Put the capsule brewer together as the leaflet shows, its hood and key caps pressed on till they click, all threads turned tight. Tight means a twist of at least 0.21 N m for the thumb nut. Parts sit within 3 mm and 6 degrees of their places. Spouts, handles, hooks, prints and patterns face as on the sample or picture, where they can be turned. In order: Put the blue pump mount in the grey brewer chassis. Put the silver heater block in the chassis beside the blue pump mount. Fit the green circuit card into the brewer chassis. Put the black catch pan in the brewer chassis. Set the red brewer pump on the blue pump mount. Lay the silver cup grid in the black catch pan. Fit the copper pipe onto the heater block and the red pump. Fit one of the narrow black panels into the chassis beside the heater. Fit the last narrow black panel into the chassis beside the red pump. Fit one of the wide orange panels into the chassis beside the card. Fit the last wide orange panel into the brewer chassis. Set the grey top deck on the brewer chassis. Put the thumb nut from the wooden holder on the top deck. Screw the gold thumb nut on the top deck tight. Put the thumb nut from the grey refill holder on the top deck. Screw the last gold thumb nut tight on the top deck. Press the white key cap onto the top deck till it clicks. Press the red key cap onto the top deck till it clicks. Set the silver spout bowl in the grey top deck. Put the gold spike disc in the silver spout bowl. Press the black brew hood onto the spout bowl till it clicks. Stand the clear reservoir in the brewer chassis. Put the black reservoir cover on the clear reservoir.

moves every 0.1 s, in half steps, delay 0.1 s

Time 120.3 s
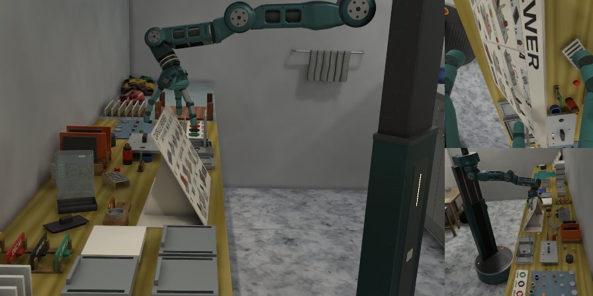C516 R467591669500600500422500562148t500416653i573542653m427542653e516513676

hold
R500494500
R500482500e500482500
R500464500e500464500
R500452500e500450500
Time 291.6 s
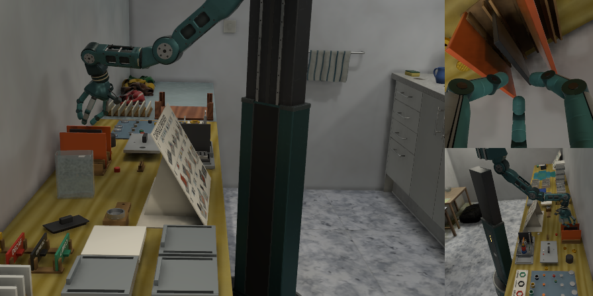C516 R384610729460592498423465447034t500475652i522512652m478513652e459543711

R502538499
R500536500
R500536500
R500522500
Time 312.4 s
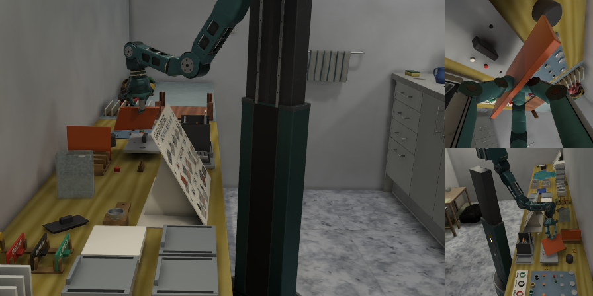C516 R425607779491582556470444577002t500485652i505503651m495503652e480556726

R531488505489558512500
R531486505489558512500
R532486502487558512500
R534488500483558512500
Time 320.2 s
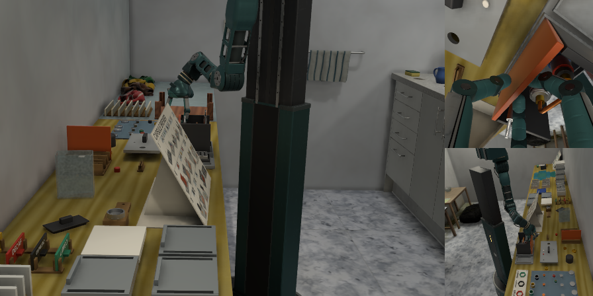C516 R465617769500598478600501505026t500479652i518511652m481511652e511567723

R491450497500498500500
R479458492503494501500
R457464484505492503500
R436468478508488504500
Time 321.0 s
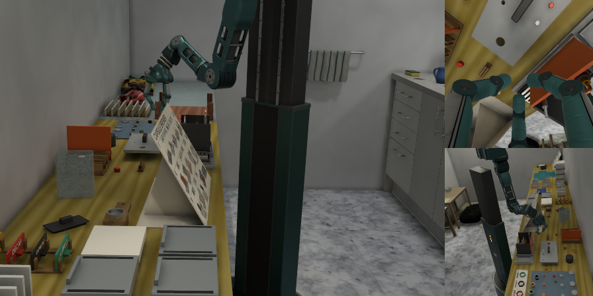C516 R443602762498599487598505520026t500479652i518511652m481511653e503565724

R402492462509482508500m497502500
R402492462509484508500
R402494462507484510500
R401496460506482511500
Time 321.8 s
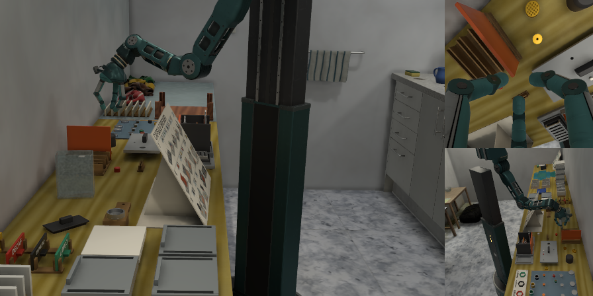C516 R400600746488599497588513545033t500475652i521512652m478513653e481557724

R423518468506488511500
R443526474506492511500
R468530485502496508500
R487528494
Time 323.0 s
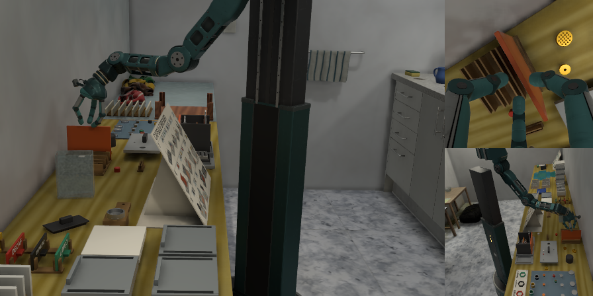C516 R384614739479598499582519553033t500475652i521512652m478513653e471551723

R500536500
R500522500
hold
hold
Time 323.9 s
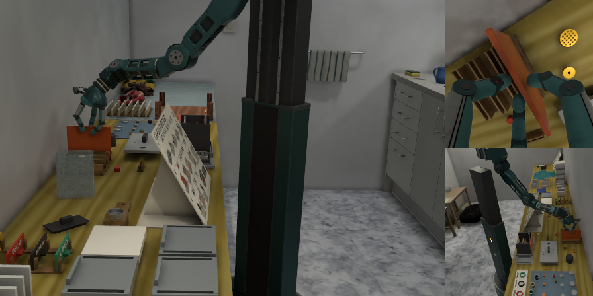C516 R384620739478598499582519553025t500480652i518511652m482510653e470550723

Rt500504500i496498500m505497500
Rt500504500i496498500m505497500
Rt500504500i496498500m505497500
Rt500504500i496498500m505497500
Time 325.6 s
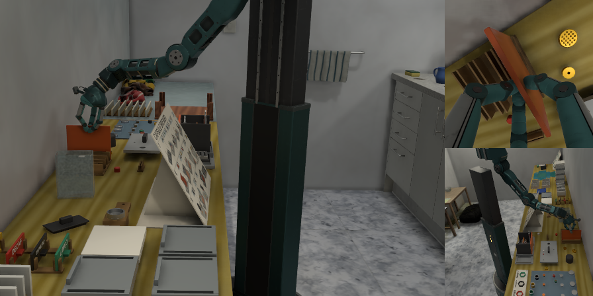C516 R384619739479598499583519553002t500493649i513508652m494503651e470550723

R502456499
R502452499
R511448503499504498500
R524446509497508499500
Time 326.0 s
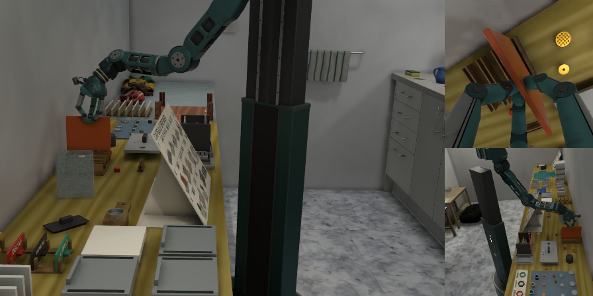C516 R384610739478598499583519553002t500494649i513508652m494503651e471551723

R547446516497514499500
R568444522499520498500
R584446526501526496500
R590450526501528496500
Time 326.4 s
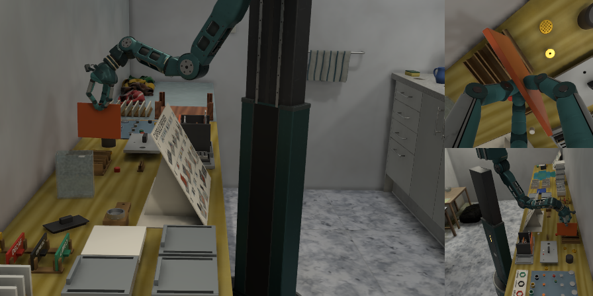C516 R395598743479598501589518542002t500494649i513508652m494503651e480557721

R593456527501530496500
R595458527501530496500
R595460527500530494500
R595460527500530494500
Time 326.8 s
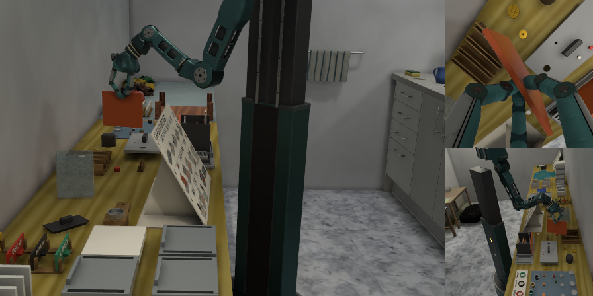C516 R416588748482598505596516522002t500494649i513508652m494503651e492563719

R596460526499532492500
R598460525499532492500
R596462524501532491500
R596466524501532489500
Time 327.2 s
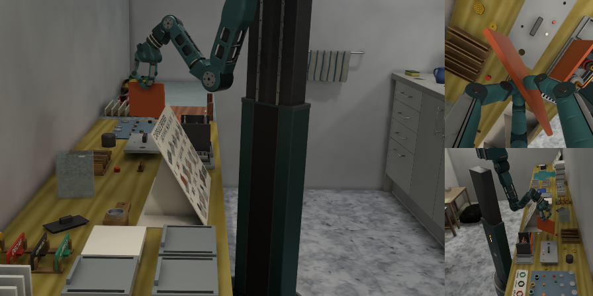C516 R437580754488599508599512499002t500494649i513508652m494503651e500566717

R598470525499532490500
R600474525498534488500
R603486522498534486500
R604500517498534486500
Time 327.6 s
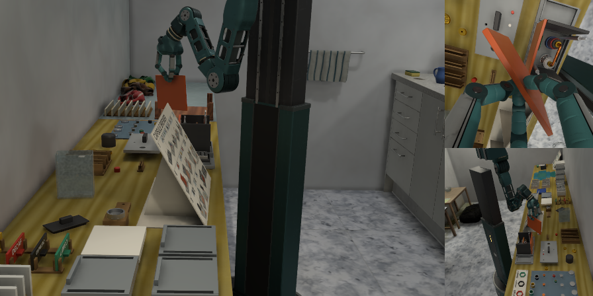C516 R458573759498600509597505474002t500494649i513508652m494503651e505567717

R604516515498534486500
R600528512495536485500
R597540509496536489500
R591548509499534492500
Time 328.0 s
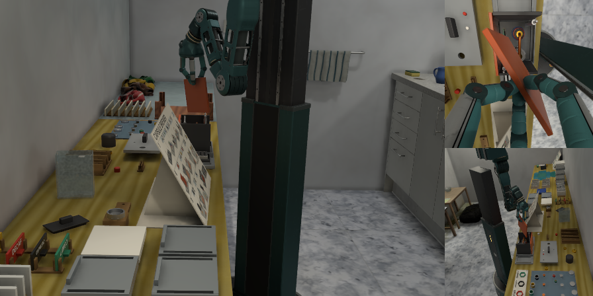C516 R480577761509599505586495450002t500494649i513508652m494503651e513569714

R573554510506532500500
R553560515513530508500
R536570522517530513500
R524578528520526517500
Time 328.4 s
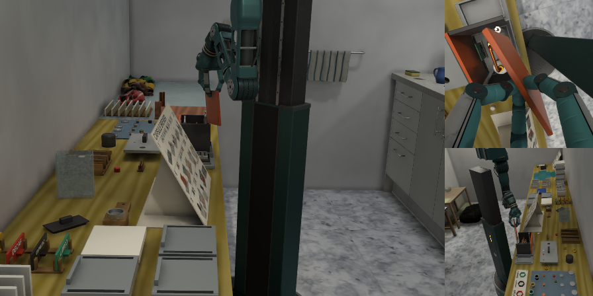C516 R495590764507599508572501431002t500494649i513508652m494503651e522570698

R513578527520520517500
R505572522517516513500
R500556513511510509500
R498538507
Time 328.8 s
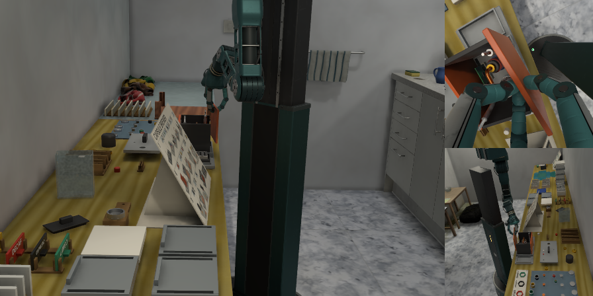C516 R497605769498598519560516422002t500494649i513508652m494503651e525568683

R497520503
hold
R500500500
hold
R500500500
R493500498499504498500
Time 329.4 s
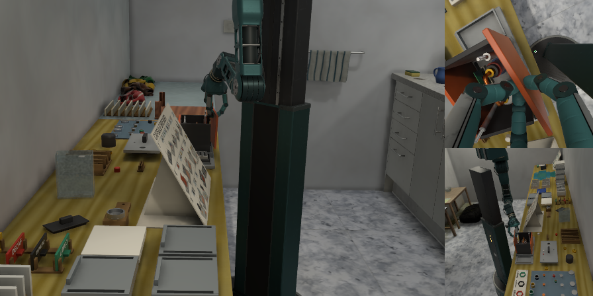C516 R497609770497598521560518422002t500494649i513508652m494503651e526567681

R489502497501510496500
R485502499501512496500
R487504498501510496500
R491506499499506498500
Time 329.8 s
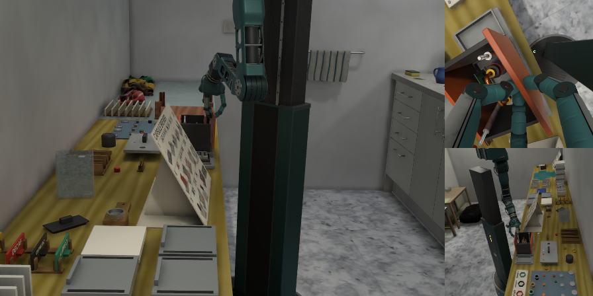C516 R495609770501598521556517419002t500494649i513508652m494503651e528567682

R496510499499504498500
hold
hold
hold
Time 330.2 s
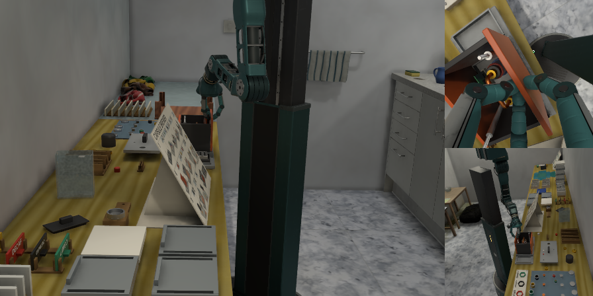C516 R494611769503598521553516417002t500494649i513508652m494503651e529567684

R499498503494500500500
R497496505487500500500
R497498505
R501504502
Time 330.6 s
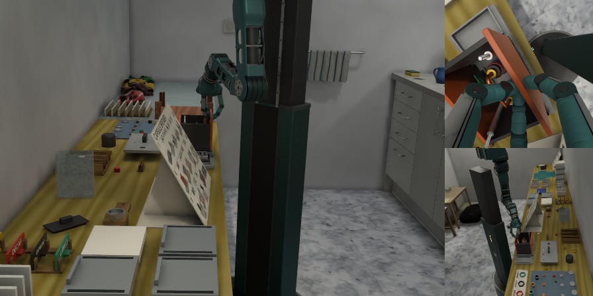C516 R494611770503599516553512416002t500494649i513508652m494503651e527568686

R500506500498500501500
R501506497
R504502499
R504502501
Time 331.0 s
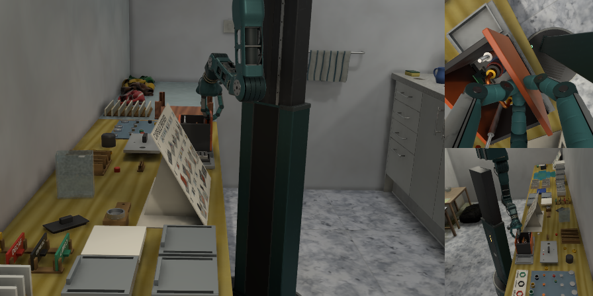C516 R494612770503599514553511416002t500494649i513508652m494503651e527568687

R503502503
R500502506
R499502509
R499502509
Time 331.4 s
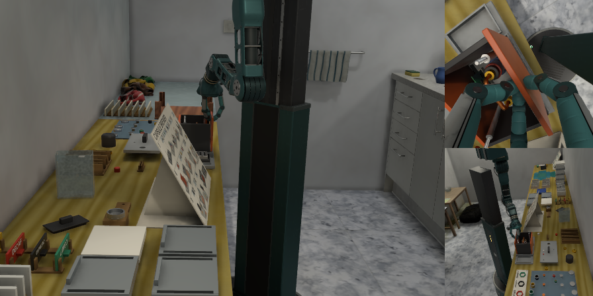C516 R494612770503599514553511416002t500494649i513508652m494503651e526568687

R499502503502500499500
R501502497504500501500
R502504493506498500500
R499506492506500500500
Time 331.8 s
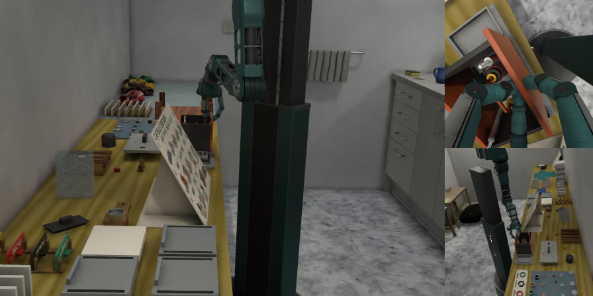C516 R494613771503599516553512416002t500494649i513508652m494503651e526568687

R499506492506500500500
R500506494504500501500
hold
R500500500502500499500
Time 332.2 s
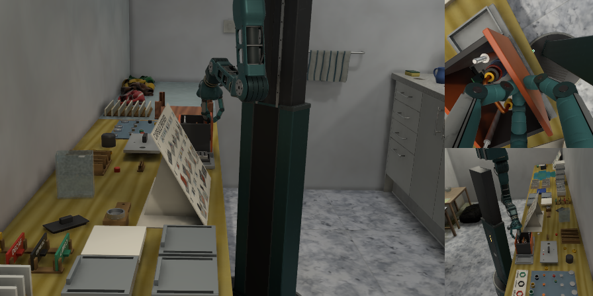C516 R494614770503598520553515417002t500494649i513508652m494503651e528568684

hold
hold
R499506498
R499512498
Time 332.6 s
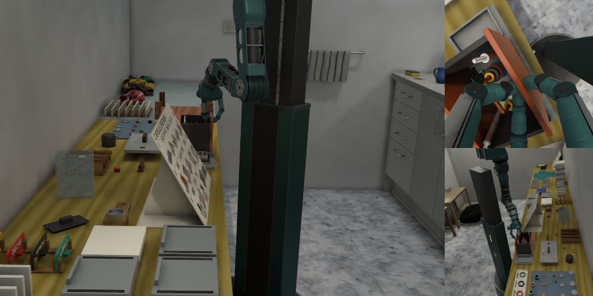C516 R494614770503598521553516417002t500494649i513508652m494503651e529567683

R499516496
R499516496
R501510497
hold
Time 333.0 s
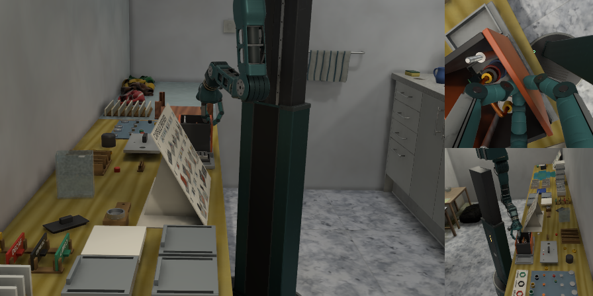C516 R494617769503598521553516417002t500494649i513508652m494503651e529567683

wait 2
Rt500516490i470483478m525486479
Rt500504496i483490489m511494490
Rt500490502i499499498m494504500
Rt500486503i505503500m487507502
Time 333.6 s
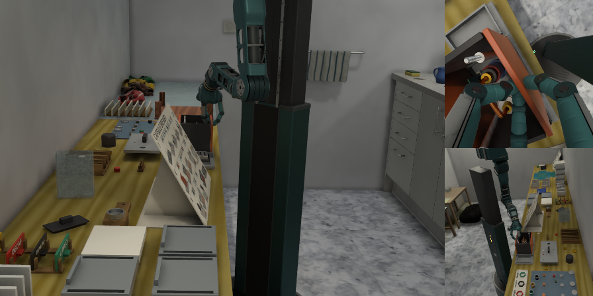C516 R494617769503598521553516417003t500492649i513508652m494504650e529567683

Rt500485504i506503501m486508503
Ri506503501m487507502
Rt500497501i502501501m496503501
Rt500501500m501500500
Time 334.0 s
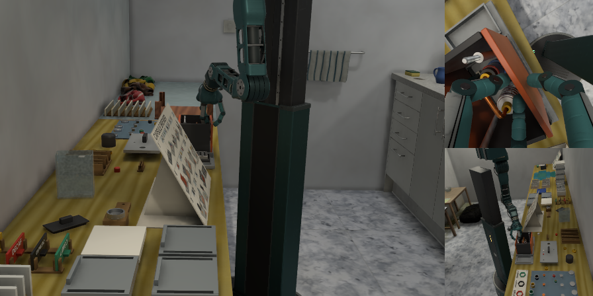C516 R494618769503598521553516417029t500477653i519511653m480512653e529567683

hold
R503500501
R504500501
hold
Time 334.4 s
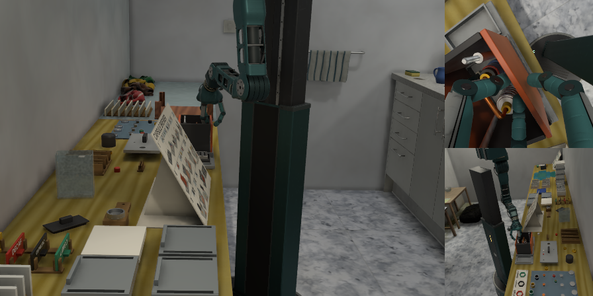C516 R494618769503598521553516417026t500479653i519511653m482511653e529567683

hold
hold
hold
R500476500
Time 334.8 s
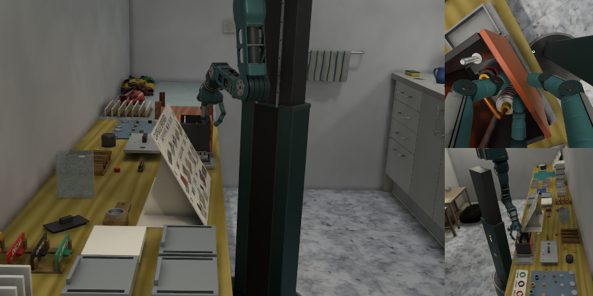C516 R495618769503598521553516417026t500479653i519511653m482511653e529567682

R498452501
R488448502498496501500
R476458503496488501500
R452466509494478500500
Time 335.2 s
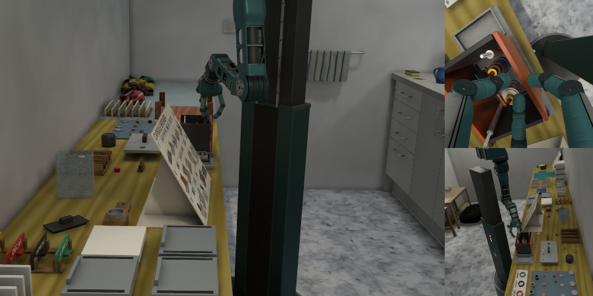C516 R493609769502598520555516418026t500479653i519511653m482511653e529567684

R429474514491468499500
R409486518489458497500
R397496520488452495500t500498500i502501500m498501500
R391504520488450495500t500492500i506504500m493504500
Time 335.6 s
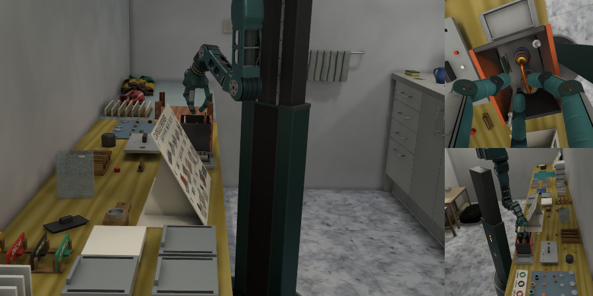C516 R477605772500599514575509434026t500479653i519511653m482511653e523570696

R391510520489448497500t500490500i508505500m491505500
R393518520489448499500m493504500
R397528518491450499500
R400540517491450499500
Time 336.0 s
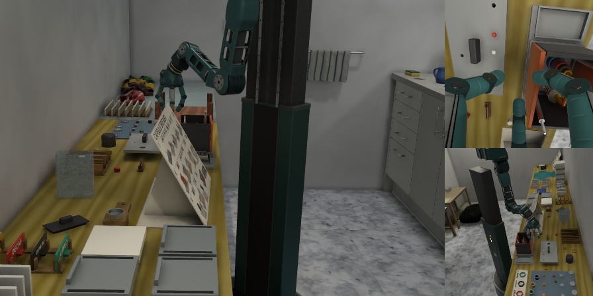C516 R453608776499600505594503467045t500469653i526515653m474515653e511568715

R407550517494452500500
R422558512494462500500
R444560508496472501500
R470550503498484501500
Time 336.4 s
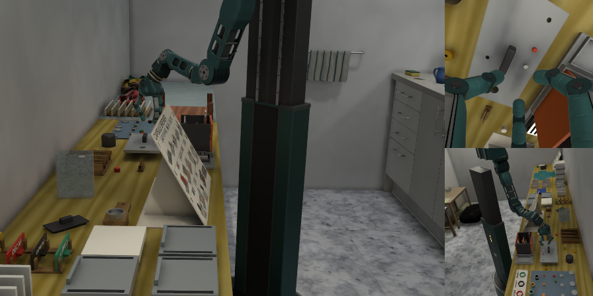C516 R435619779500600500600500498046t500468653i527516653m473516653e497562728

R490538501501494502500
R500520500
hold
R503500501500500500500
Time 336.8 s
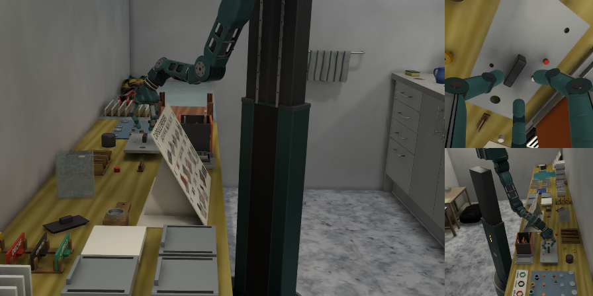C516 R432625779500600500600500503046t500468653i527516653m473516653e494560731

hold
hold
R500516500
R501530497
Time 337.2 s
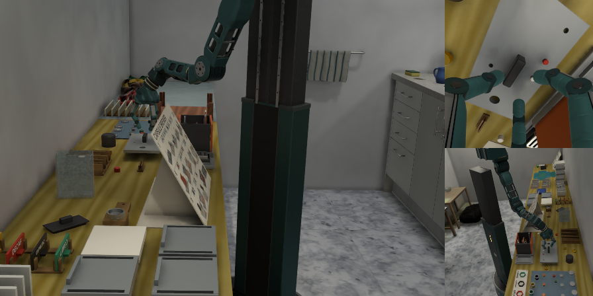C516 R432625780500600500600500504046t500468653i527516653m473516653e494560732

R501534497
R500532500
R500534500
R500532500
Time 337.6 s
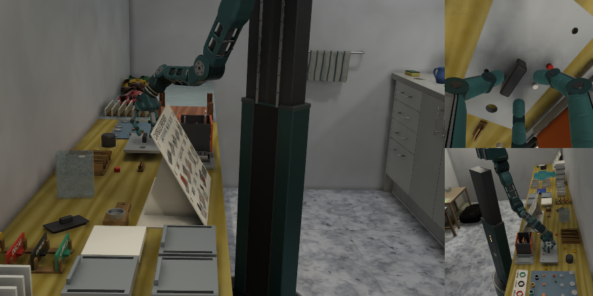C516 R432633779500600500600500503046t500468653i527516653m473516653e493559732

R500520500
hold
hold
Rt500504500i496498500m503498500
Rt500506500i494497500m505497500
